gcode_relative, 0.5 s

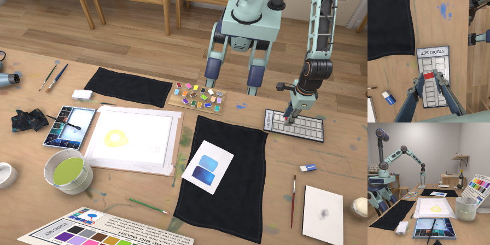R 508 256 76, -1 0 -100, -98 -18 1, 29. Base. Camera 1176 5 936, -52 -16 -84, -26 97 -2

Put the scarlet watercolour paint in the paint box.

G91 G1 X1.9 Y52.4 Z-16.1 A-0.1 B-0.1 C-9.1 S19.1
